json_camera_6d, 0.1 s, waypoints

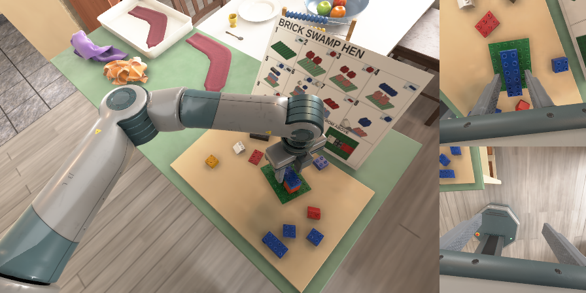R 210 369 227, 14 48 86, 56 68 -47, 128. L 191 73 665, 15 48 86, 90 -43 9, 49. Camera 1532, -15 -48 -86
{"right": {"position": [0.210, 0.369, 0.227], "rotation": [0.816, -0.552, 0.173, 0.560, 0.679, -0.475], "gripper": 0.128}, "left": {"position": [0.191, 0.073, 0.665], "rotation": [-0.419, -0.761, 0.495, 0.896, -0.434, 0.091], "gripper": 0.049}}

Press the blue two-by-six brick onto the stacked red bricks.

{"right": {"position": [0.209, 0.368, 0.227], "rotation": [0.816, -0.552, 0.173, 0.560, 0.679, -0.474], "gripper": 0.128}, "left": {"position": [0.191, 0.073, 0.666], "rotation": [-0.409, -0.765, 0.497, 0.901, -0.425, 0.087], "gripper": 0.055}}
